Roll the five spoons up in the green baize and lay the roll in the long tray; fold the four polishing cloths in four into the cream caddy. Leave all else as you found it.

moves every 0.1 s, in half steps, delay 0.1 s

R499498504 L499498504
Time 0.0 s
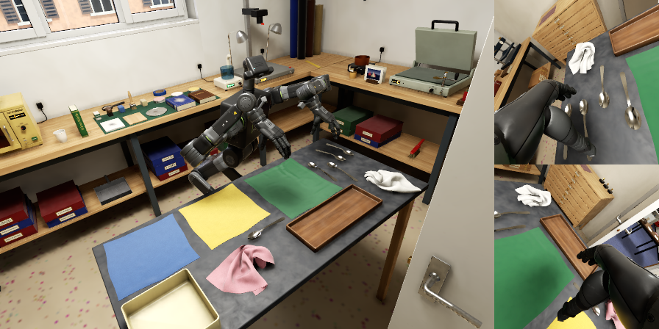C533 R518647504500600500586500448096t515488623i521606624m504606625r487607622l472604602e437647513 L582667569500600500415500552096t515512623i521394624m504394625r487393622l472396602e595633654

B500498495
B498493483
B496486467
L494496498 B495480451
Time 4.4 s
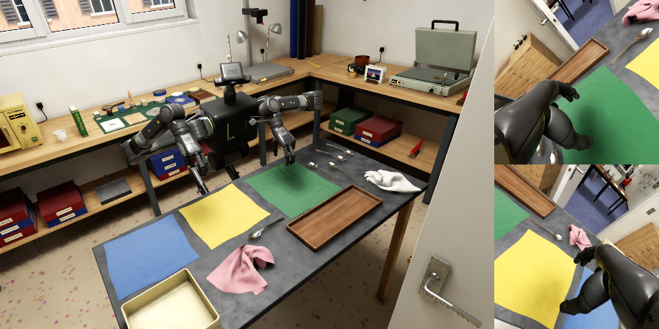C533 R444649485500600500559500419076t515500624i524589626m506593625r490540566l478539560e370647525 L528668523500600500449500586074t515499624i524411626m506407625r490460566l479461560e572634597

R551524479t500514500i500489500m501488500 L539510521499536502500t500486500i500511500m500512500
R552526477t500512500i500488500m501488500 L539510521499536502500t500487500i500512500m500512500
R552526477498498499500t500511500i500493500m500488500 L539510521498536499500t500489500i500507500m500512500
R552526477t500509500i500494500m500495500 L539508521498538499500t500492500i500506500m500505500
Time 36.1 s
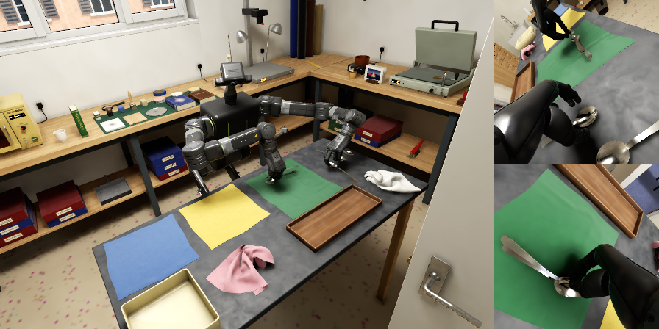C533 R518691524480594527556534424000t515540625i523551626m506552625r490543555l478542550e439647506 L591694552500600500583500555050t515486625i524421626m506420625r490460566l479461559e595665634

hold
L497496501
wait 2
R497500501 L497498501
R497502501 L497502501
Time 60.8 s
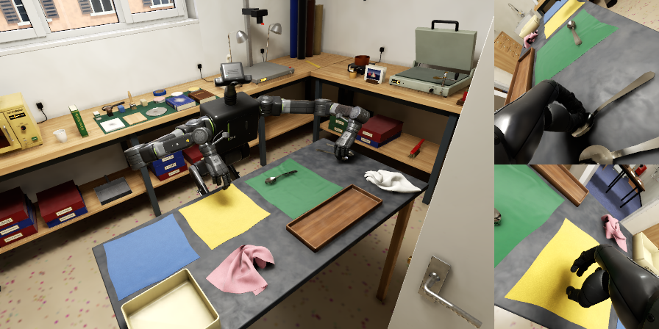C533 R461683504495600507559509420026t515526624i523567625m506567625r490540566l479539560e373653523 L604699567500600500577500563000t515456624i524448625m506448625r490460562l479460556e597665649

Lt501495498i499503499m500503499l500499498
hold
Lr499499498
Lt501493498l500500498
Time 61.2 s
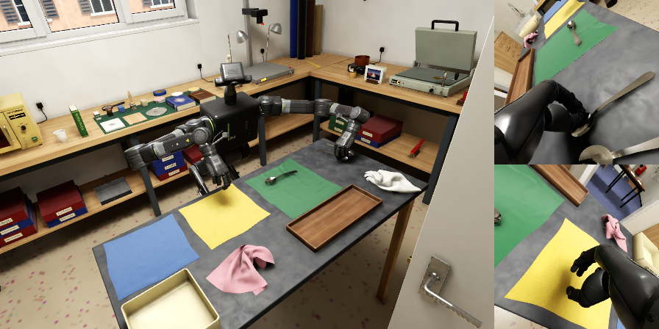C533 R461683504495600507559509420026t515526624i523567625m506567625r490540566l479539560e373653523 L604699567500600500577500563000t515456624i523448625m506448625r490459560l479459554e597665649

hold
Lt501492497i499504498m499504498r500499499l500500499
Lt501491497i499505498r500499499
Lt501490496m500505497r500499498l500499499
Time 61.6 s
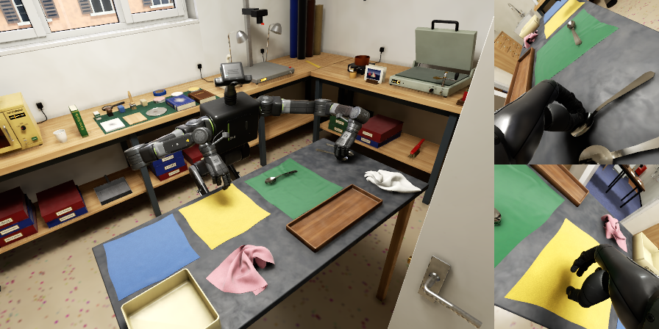C533 R461683504495600507559509420026t515526624i523567625m506567625r490540566l479539560e373653523 L604699567500600500577500563000t515456624i523448625m506449625r490458558l478459553e597665649

Lt501489496i499506498
hold
Lt500494498i499503499m499503499l500500499
Li499503499
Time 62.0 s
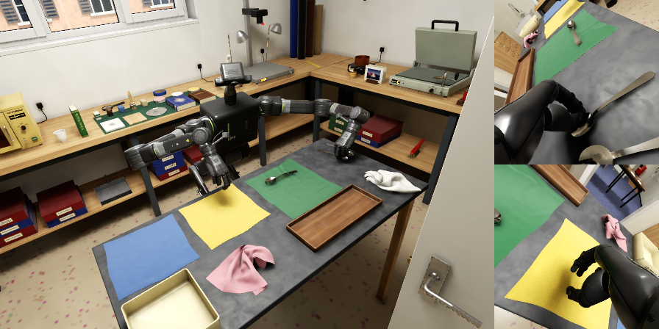C533 R461683504495600507559509420026t515526624i523567625m506567625r490540566l479539560e373653523 L604699567500600500577500563000t515456624i524448625m507449625r490458557l478458551e597665649

Lt500495498
Ll501500501
Lt501494498r500500501
Ll501501502
Lr500501502
Ll500501502
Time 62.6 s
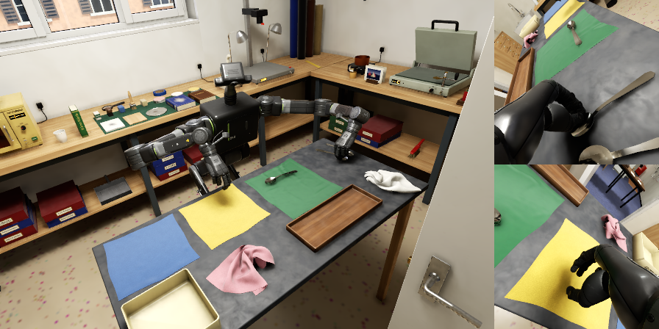C533 R461683504495600507559509420026t515526624i523567625m506567625r490540566l479539560e373653523 L604699567500600500577500563000t515456624i524448625m506449625r490458558l479459553e597665649

Lr500501502
hold
Ll501500501
Lt500500499i500499499m500498499r500500502l501500502
L499496502t500510500i501491500m501490500r500501504l500500503
L499494502t500516500i500488500m501485500r500501505l500500503
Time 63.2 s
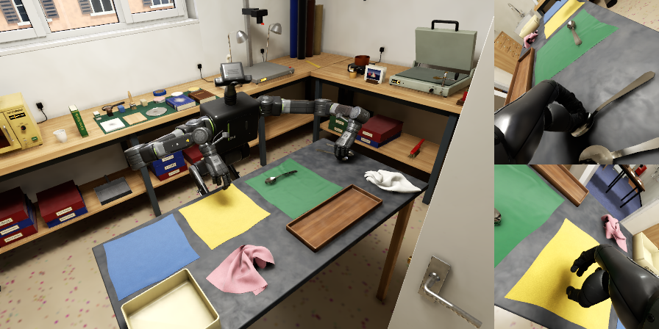C533 R461683504495600507559509420026t515526624i523567625m506567625r490540566l479539560e373653523 L604699567500600500577500563000t515456624i524447625m506448625r490459561l479460555e597665649

L499490502t500516501i500487501r500501504l500500503
L497488501
L497488501
L497488501l500501501
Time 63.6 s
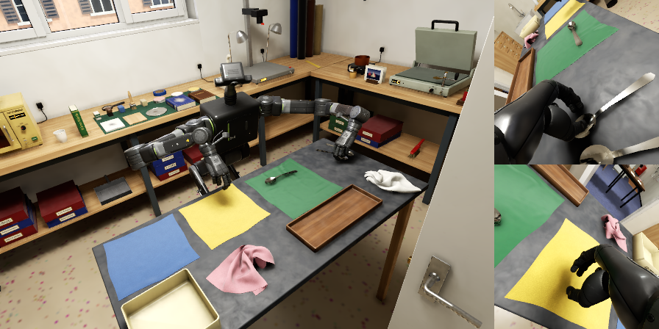C533 R461683504495600507559509420026t515526624i523567625m506567625r490540566l479539560e373653523 L604698567500600500577500563023t515472624i524434626m507434625r490460566l478460558e597665649

L499490502
L499492502
L499494502
hold
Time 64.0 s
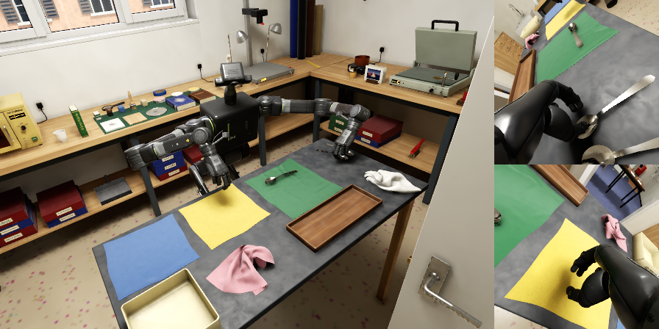C533 R461683504495600507559509420026t515526624i523567625m506567625r490540566l479539560e373653523 L603697567500600500577500563025t515473625i524433626m507434625r490460566l478461559e597665649

hold
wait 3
L501498503500498500500
L503498503500496500500
L505500504500492500500
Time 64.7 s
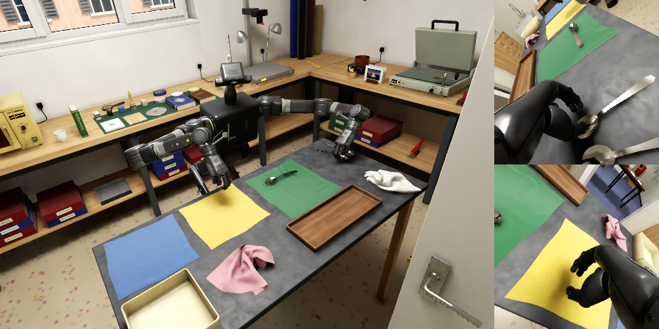C533 R461683504495600507559509420026t515526624i523567625m506567625r490540566l479539560e373653523 L604696567500600500577500564025t515473625i524433626m507434625r490460566l478461559e597664649

L507500505500488500500
L507502505500488500500
L505504504498490499500
L502508505
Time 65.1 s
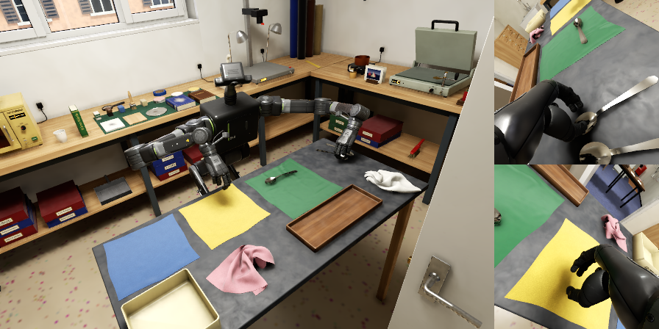C533 R461683504495600507559509420026t515526624i523567625m506567625r490540566l479539560e373653523 L605697568500600500572500569025t515473625i524433626m507434625r490460566l478461559e597665651

L501508503500496500500
L499508502
L497508501
hold
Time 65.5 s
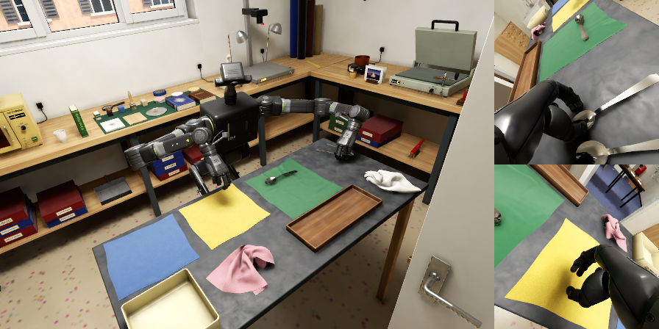C533 R461683504495600507559509420026t515526624i523567625m506567625r490540566l479539560e373653523 L606699568500600500570500571025t515473625i524433626m507434625r490460566l478461559e597665652

L499502502
hold
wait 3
Lt500497500i500504500m500502501
Lt500494500i500506500m500505500
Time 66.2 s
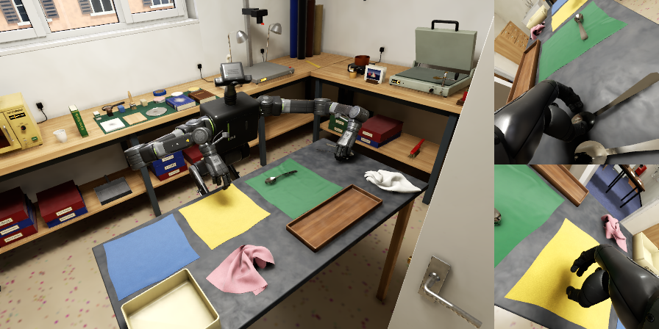C533 R461683504495600507559509420026t515526624i523567625m506567625r490540566l479539560e373653523 L605700568500600500570500571025t515473624i524433626m507434625r490460566l478461559e597666652

Li500507500
Lt500495500i500507500m500506500
Lt500495500i500507500m500505500
Lt500495500i500507500m500505500
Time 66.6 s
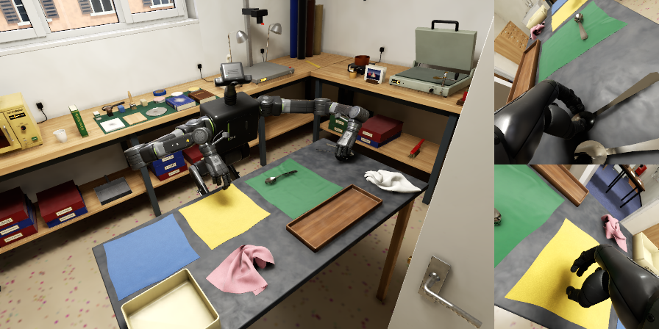C533 R461683504495600507559509420026t515526624i523567625m506567625r490540566l479539560e373653523 L606700568500600500570500571013t515468625i524440626m507439625r490460566l478461559e597666652

Lt500495500i499507499m500506500
Lt500494500i499502499m500505500
Lt500493499m500505500
Lt500492499m500504499
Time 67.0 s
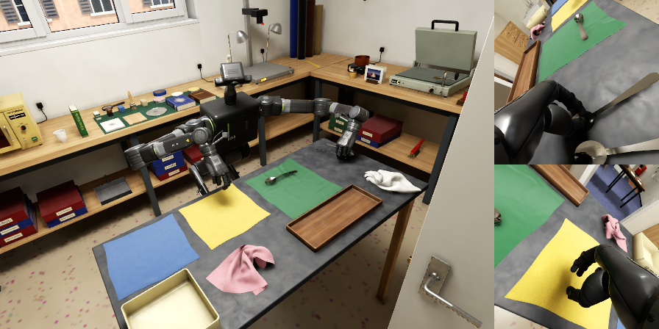C533 R461683504495600507559509420026t515526624i523567625m506567625r490540566l479539560e373653523 L605699568500600500570500571003t515464625i524447626m507445626r490460566l478461559e597666652

Lt500492497i499505499m499504498l501500500
Lt501486494i499508497m499506496r500500497l501500498
Lt502482492i498511496m499509495
Lm499508496r500500497l501500497
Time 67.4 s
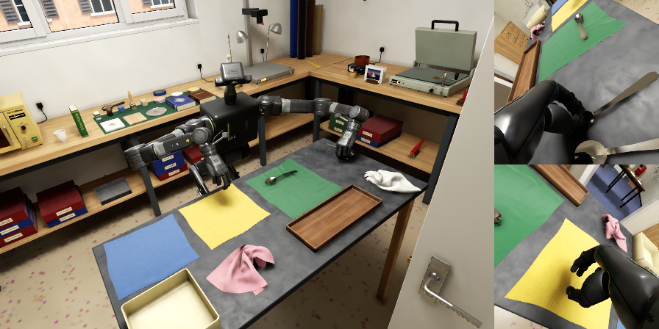C533 R461683504495600507559509420026t515526624i523567625m506567625r490540566l479539560e373653523 L606699568500600500570500571000t515461624i524448625m506447625r490460564l479461558e597666652

Li498508497r500500497
Lr500500497l501499498
Ll500500498
Lr500500497l500500498
hold
Lr500499497l500499498
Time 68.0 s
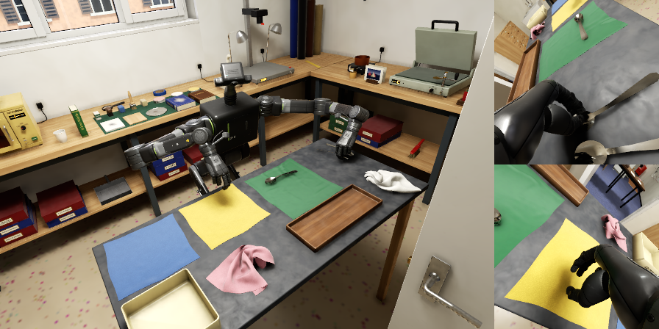C533 R461683504495600507559509420026t515526624i523567625m506567625r490540566l479539560e373653523 L606699568500600500570500571000t515461624i524448625m506447625r490460559l479460554e597666652

hold
hold
Li498509497r500499499l500499498
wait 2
Lt502484494r499499499
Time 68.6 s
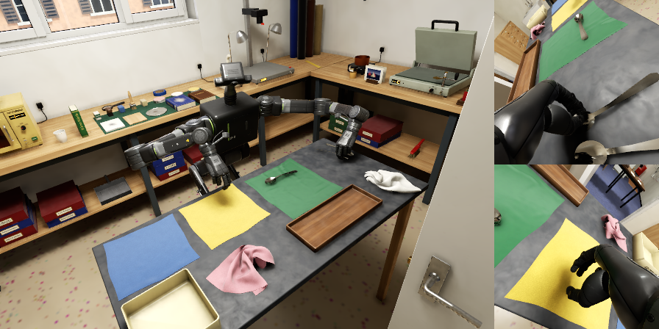C533 R461683504495600507559509420026t515526624i523567625m506567625r490540566l479539560e373653523 L606699568500600500570500571000t515461624i525449625m506447625r490459557l478459551e597666652

L498500499
L500496500
L499494502
L499490502
L497484501
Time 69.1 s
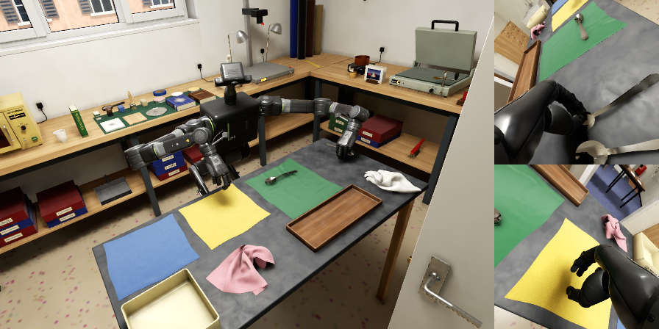C533 R461683504494600507559509420026t515526624i523567625m506567625r490540566l479539560e373654523 L606699568500600500570500571000t515461624i525449625m506448625r490458556l478459551e597665652

L497480501
L497478501
L499476502
L497472501
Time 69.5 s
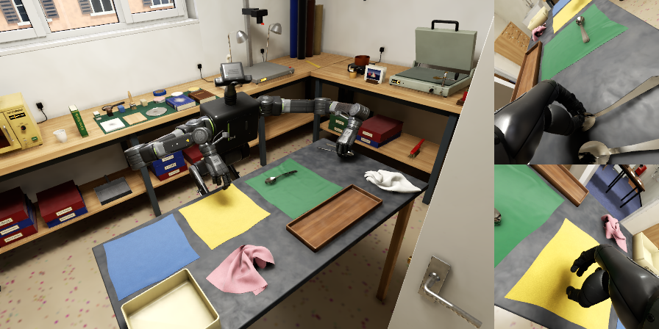C533 R461683504495600507559509420026t515526624i523567625m506567625r490540566l479539560e373653523 L605696568500600500570500571000t515461624i524450625m506448625r490458556l478459551e597665652

L494470500500498500500
L491468496500496500500t503483494i497508496m500506497r500499499
L483468494500490500500
L476466491498486499500
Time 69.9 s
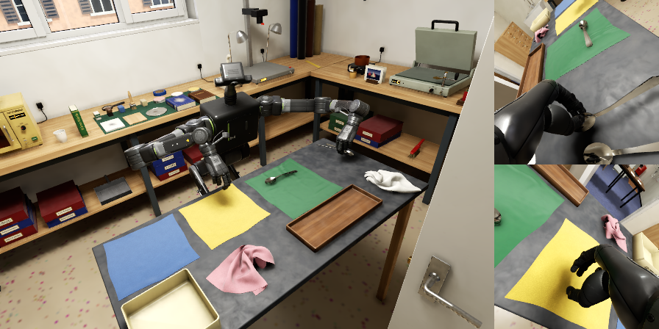C533 R461683504495600507559509420026t515526624i523567625m506567625r490540566l479539560e373653523 L604690567500600500569500572000t515461624i524450625m506448625r490458556l478459551e597663651

L470466489498482499500
L465468485501480498500e500484506
L460476481503476499500e500482504
L455482477505472498500
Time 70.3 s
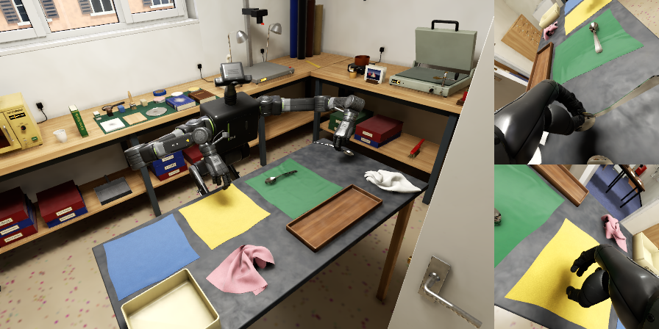C533 R461683504495600507559509420026t515526624i523567625m506567625r490540566l479539560e373653523 L598684565501600500560499580000t515461624i524450625m507448625r490457556l478459551e597660652

L450492475506468496500
L447494471508466497500
L445500471508466497500
L444500468508464497500
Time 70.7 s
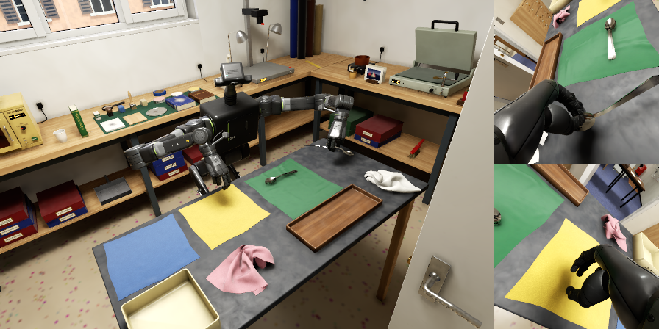C533 R461683504494600507559509420026t515526624i523567625m506567625r490540566l479539560e373654523 L590683560502600505543495590000t515461624i524450625m507448625r490457556l478459551e597658651

L446500469510464497500
L446500469510464497500
L447500469510464497500
L447502471511464500500
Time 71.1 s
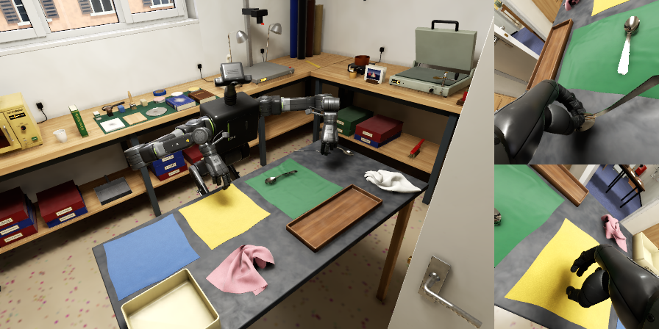C533 R461683504495600507559509420026t515526624i523567625m506567625r490540566l479539560e373653523 L578683553503599512517487598000t515461624i524450625m507448625r490457556l478459551e597656642

L445498471511462500500e490478441
L447500471511464500500e488476442
L447500469510464502500m499505498e485478439
L447500469510464502500
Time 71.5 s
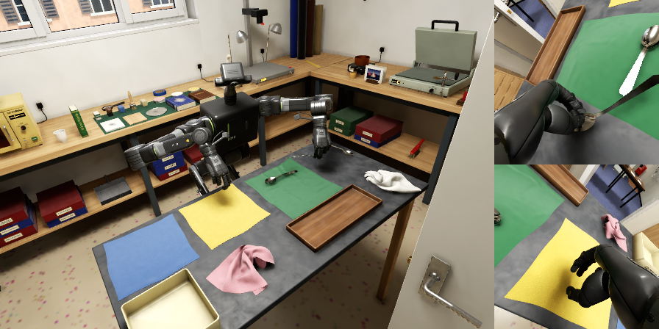C533 R461683504495600507559509420026t515526624i523567625m506567625r490540566l479539560e373653523 L567684547499598520493480598000t515461624i524450625m507448625r490457556l478459551e594651631

L447502469510464502500
L447500469510464502500
L447500471509464504500
L449500472509464504500
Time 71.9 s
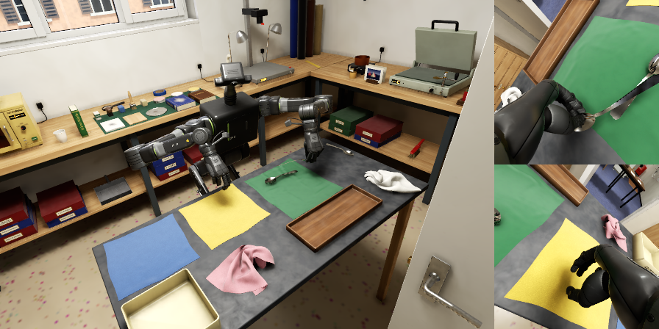C533 R461683504495600507559509420026t515526624i523567625m506567625r490540566l479539560e373653523 L557684541492596526470473591000t515460624i524450625m506448625r490457556l478459551e590648618

L454502474507468505500
L461506479507472505500
L473512486505480504500
L484516492504486501500
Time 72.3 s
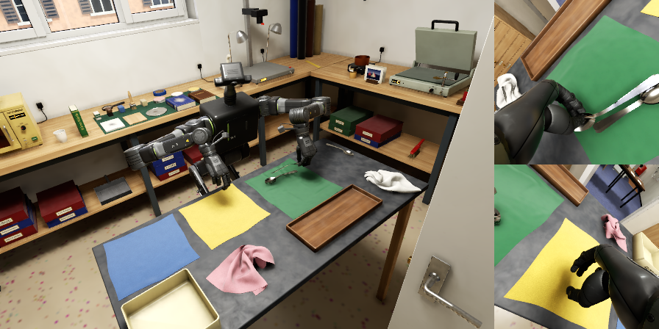C533 R461683504495600507559509420026t515526624i523567625m506567625r490540566l479539560e373653523 L548685536483594528452467581000t515460624i524450625m506448625r490457556l478459551e585648609

L492516499i497509496
L497514501e500502500
L499512502
L501508503
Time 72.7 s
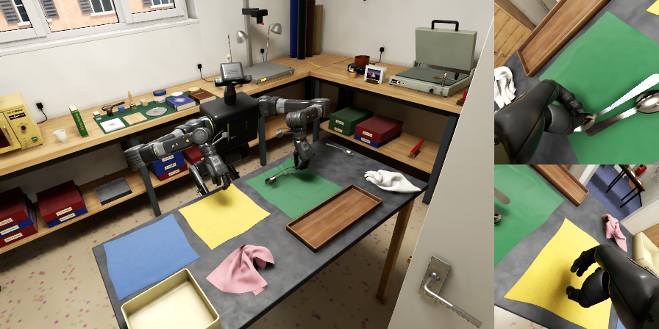C533 R461683504495600507559509420026t515526624i523567625m506567625r490540566l479539560e373653523 L546689535482594529449466579000t515460624i523449625m506448625r490457556l478459551e584648607

hold
hold
hold
hold
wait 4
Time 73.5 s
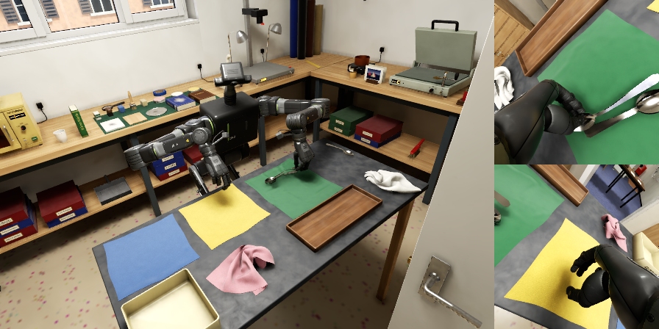C533 R461683504495600507559509420026t515526624i523567625m506567625r490540566l479539560e373653523 L546690535482594529449466579000t515460624i523449625m506448625r490457556l478459551e584649608

L501498503
L501502503
L501506503
L501510503
L501512503501502498500
L501514503
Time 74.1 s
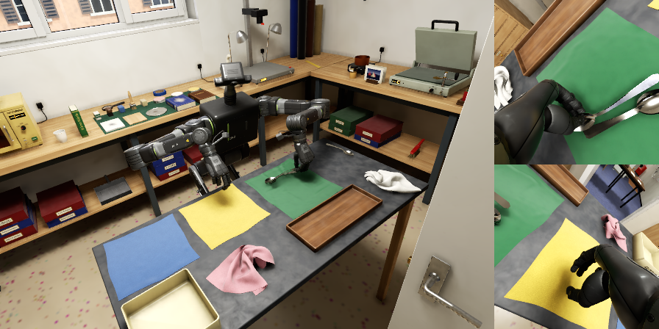C533 R461683504495600507559509420026t515526624i523567625m506567625r490540566l479539560e373653523 L546692535482594529449466579000t515460624i523449625m506448625r490457556l478459551e584649608

L499514502
L499514502501502498500
L501514503
L502512501
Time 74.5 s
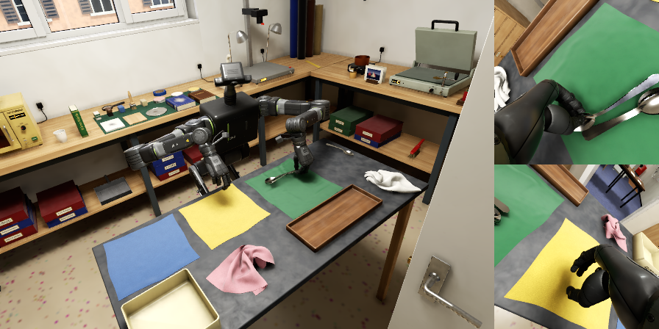C533 R461683504495600507559509420026t515526624i523567625m506567625r490540566l479539560e373653523 L546695535484594530450466580000t515460624i523449625m506448625r490457556l478459551e584651607

L502508501
L501502503500500500500
L499500502
hold
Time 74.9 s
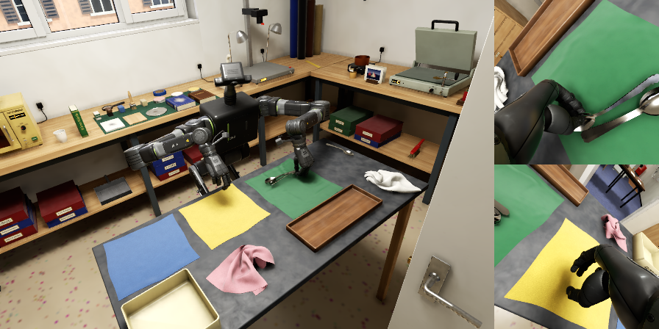C533 R461683504495600507559509420026t515526624i523567625m506567625r490540566l479539560e373653523 L546697535484594530450466580000t515460624i523449625m506448625r490457556l478459551e584652607

hold
hold
Lt503488496i498507497m500504498
Lt501496499i499502499m500501499
Lt500501500i500499500m500499500
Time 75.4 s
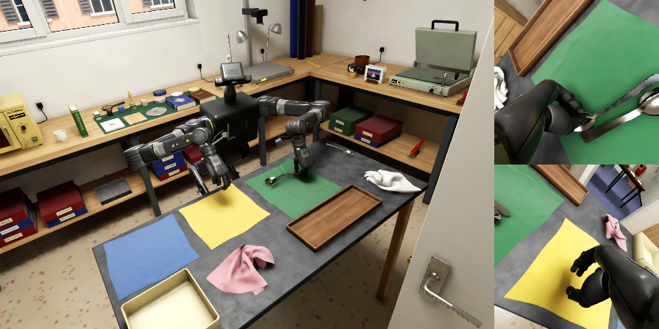C533 R461683504495600507559509420026t515526624i523567625m506567625r490540566l479539560e373653523 L546697535484594530450466580000t515461624i523449625m507448625r490457556l478459551e584652607

Lt500501500i500499500m500498500
Lt500502500i500498500m500498500
Lt500502500i500498500m500497500
Lt500505499i500493500m500494500r500501501l500501501
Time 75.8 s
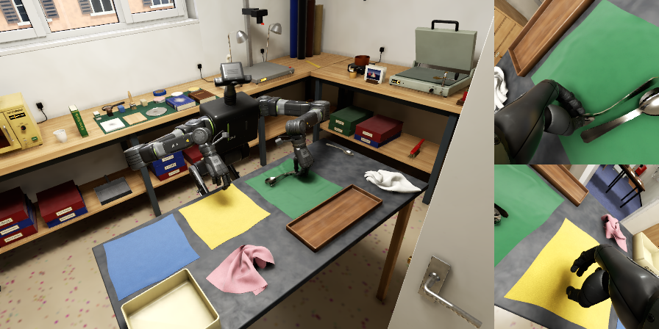C533 R461683504495600507559509420026t515526624i523567625m506567625r490540566l479539560e373653523 L546697535484594530450466580002t514464625i523447625m507445625r490457556l478459551e584652607

Lt501510499i501488500m500489500r500503503l501503503
Lt501509500i501488500m500490500r500500505l500501504
Lr500501504l501501504
Lr500500507l500499504
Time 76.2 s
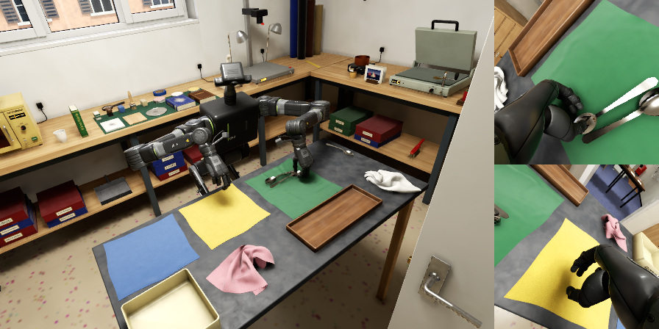C533 R461683504495600507559509420026t515526624i523567625m506567625r490540566l479539560e373653523 L546697535484594530450466580022t515472624i524435625m507435625r490459559l478461554e584652607

Lr500501505l501501504
Lr500500504l500500504
Lr500500502
hold
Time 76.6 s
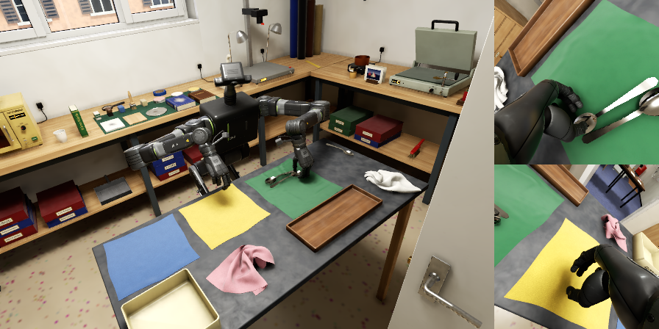C533 R461683504495600507559509420026t515526624i523567625m506567625r490540566l479539560e373653523 L546697535484594530450466580025t515474624i524434625m507434625r490460566l478461559e584652607

hold
Ll501500500
L501496503
L501494503
L501490503498500499500
L502486501497500497500
L506480502497502497500
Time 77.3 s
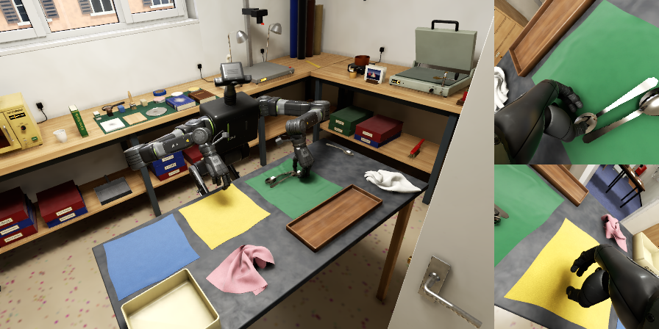C533 R461683504495600507559509420026t515526624i523567625m506567625r490540566l479539560e373653523 L546696535484594529450467580025t515474624i524434625m507434625r490460566l479461559e584651607

L509476505494504498500
L521474512493508497500
L533470521491514496500
L547466528488520498500
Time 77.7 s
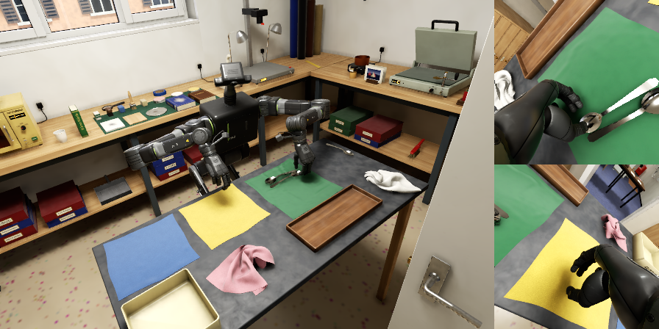C533 R461683504495600507559509420026t515526624i523567625m506567625r490540566l479539560e373653523 L549691536488596526452471583025t515474624i524434625m507434625r490460566l479461559e587650611

L555466536486526497500e533496570
L558472539488530498500e532502574
L558480539490534498500e528506574
L554490538492534499500
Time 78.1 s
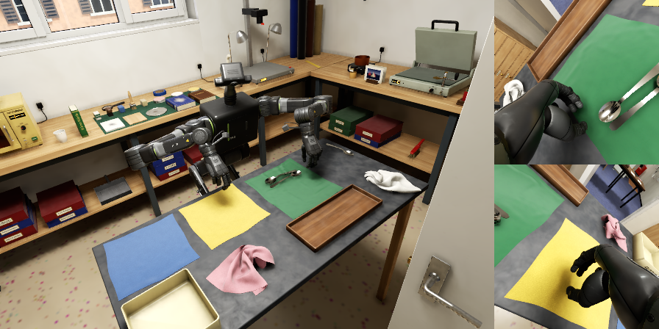C533 R461683504495600507559509420026t515526624i523567625m506567625r490540566l479539560e373653523 L560686542494598520468479592025t515474624i524434625m507434625r490460566l479461559e593650625

L552498537492534499500
L551502536494534500500
L551502536494536500500
L551500536494536500500
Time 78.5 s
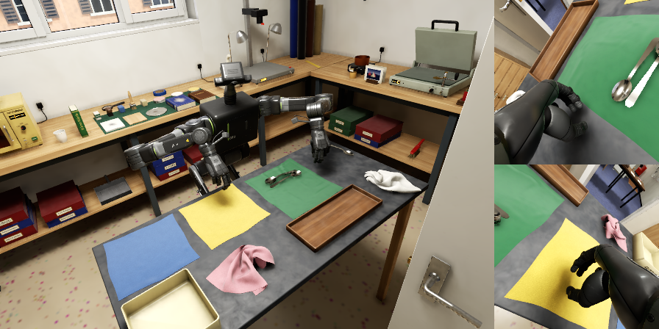C533 R461683504495600507559509420026t515526624i523567625m506567625r490540566l479539560e373653523 L571686548498599516491484598025t515474624i524434625m507434625r490460566l479461559e596653638

L551502536494536500500
L551502536496536500500
L551502536496536500500
L551500536496534500500
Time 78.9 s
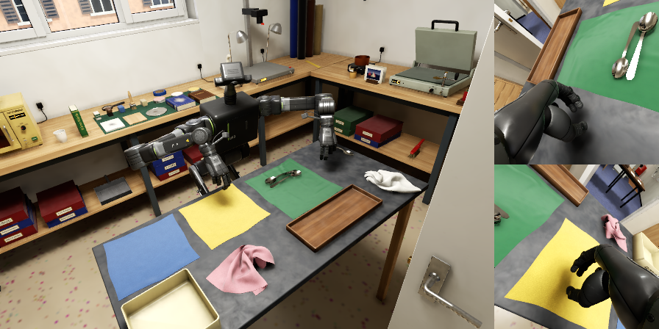C533 R461683504495600507559509420026t515526624i523567625m506567625r490540566l479539560e373653523 L580686554501599513512487598025t515474624i524434625m507434625r490460566l479461559e597656645

L551502536496534500500
L551502536495536502500e500504528
L551502536495536502500
L551500536493536502500
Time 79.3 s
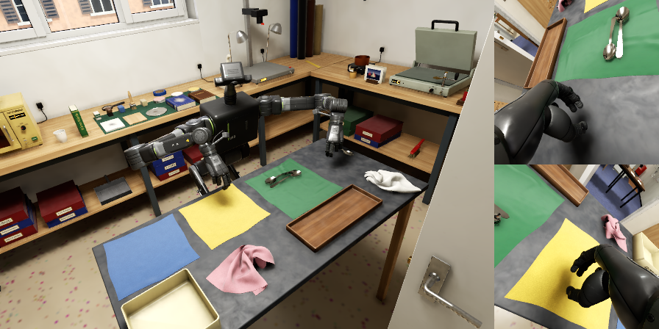C533 R461683504495600507559509420026t515526624i523567625m506567625r490540566l479539560e373653523 L590687561503600509535491593025t515474624i524434625m507434625r490460566l479461559e597658652

L551502536495536502500
L551502536495536502500
L551502534495536502500
L551502534497536503500
